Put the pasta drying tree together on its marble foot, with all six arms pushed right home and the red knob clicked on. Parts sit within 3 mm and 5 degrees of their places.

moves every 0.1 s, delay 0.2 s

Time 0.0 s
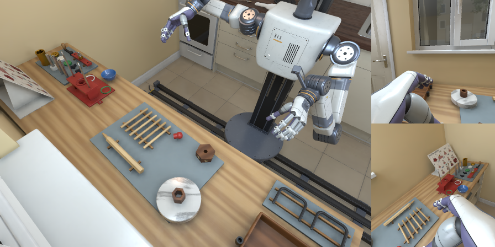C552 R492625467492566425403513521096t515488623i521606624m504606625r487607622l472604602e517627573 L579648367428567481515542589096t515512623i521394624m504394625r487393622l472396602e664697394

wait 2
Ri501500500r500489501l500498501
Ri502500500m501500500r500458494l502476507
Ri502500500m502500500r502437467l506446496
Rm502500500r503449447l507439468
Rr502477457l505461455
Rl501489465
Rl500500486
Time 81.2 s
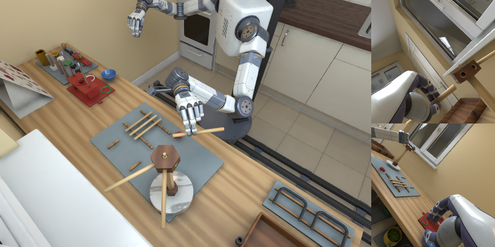C552 R434660540483587453480450416020t515529624i524564626m506564625r490540566l479539560e493671636 L508638351528560425484580558008t515465624i524441626m507442626r490457556l478459551e560673411

L503499486502487498500e474492508
L498502491501491498500e481493506
L497502495e490496503
Le496499501
L500500500500500500500
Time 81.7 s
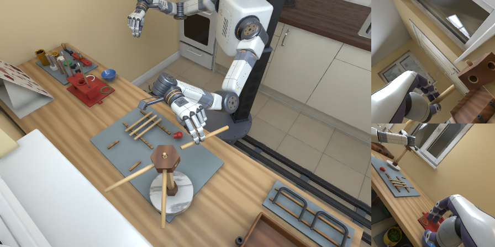C552 R434660540483587453480450416020t515529624i524564626m506564625r490540566l479539560e493670636 L512636343548564440471576557008t515465624i524441626m507442626r490457556l478459551e545669416

hold
hold
L497500497501500498500
L494499494502499497500
L492499494502499497500
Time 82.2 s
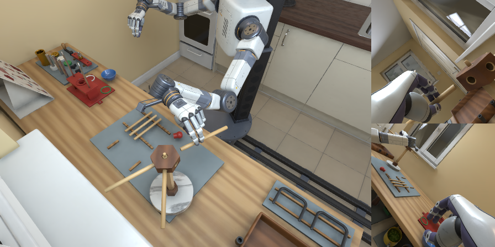C552 R434660540483587453480450416020t515529624i524564626m506564625r490540566l479539560e493671636 L511636342550563441471577557008t515465624i524441626m507442626r490457556l478459551e543668416

L491500495
L492501495
L493501495
L493501496499500501500
L493501496499500502500
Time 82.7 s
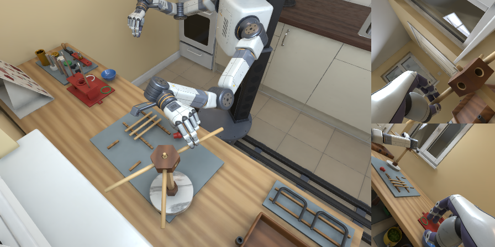C552 R434660540483587453480450416020t515529624i524564626m506564625r490540566l479539560e493671636 L507636339552563442473576559008t515465624i524441626m507442626r490457556l478459551e539665417

L493502496499500502500
L493501496499500502500
L494501496499500502500
L494501497
L496501498
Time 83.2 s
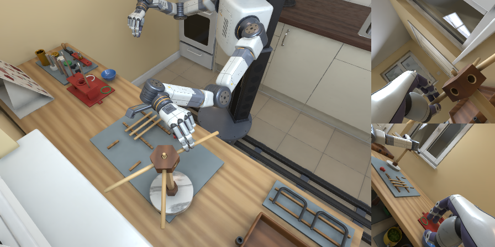C552 R434660540483587453480450416020t515529624i524564626m506564625r490540566l479539560e493671636 L503636338550564441470576557008t515464624i524441626m507442626r490457556l478459551e536663418

L499501499499501501500
L501502501499501502500
L503502502499500502500
L505502503498499503500
L506502503
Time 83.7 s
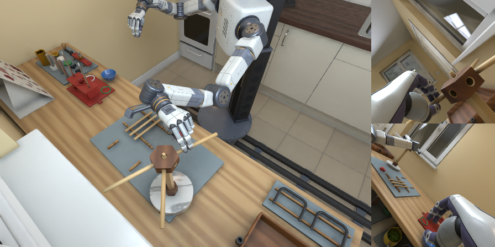C552 R434660540483587453480450416020t515529624i524564626m506564625r490540566l479539560e493671636 L503637337548564440468576556008t515465624i524442626m507442626r490457556l478459551e536663418

L504501502499500502500
hold
L500500500500500500500
hold
hold
Lt501495498
